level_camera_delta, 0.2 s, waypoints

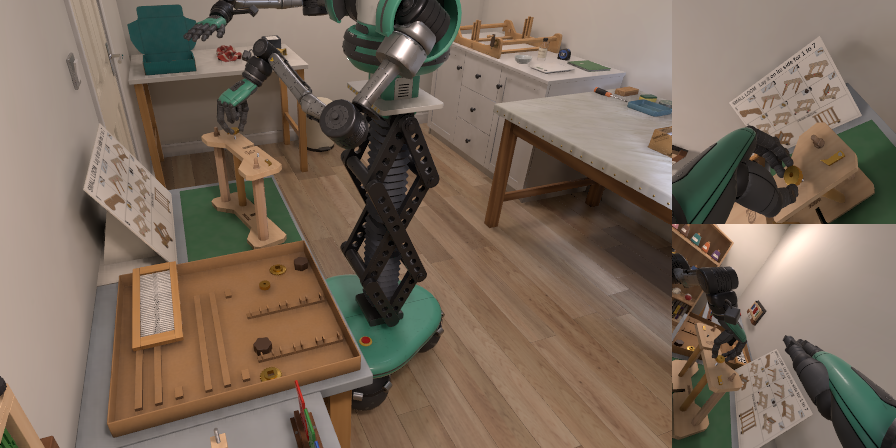R -375 342 1476, -9 88 -47, -15 -48 -87, 29, tips 56 104 74, 27 143 97, 5 153 102, -18 145 98, -39 121 88. L -285 482 1247, -3 100 -2, 85 4 52, 18, tips 15 -28 124, 24 -64 125, 6 -57 125, -10 -43 56, -22 -42 51. Base. Camera 750, 0 54 84, 100 0 0

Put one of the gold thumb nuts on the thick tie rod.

R500500500t500500500i500500500r500500500l499502497 L500503500501500498485t501491498i499506498m500503499r500500500l501501501 B500500500
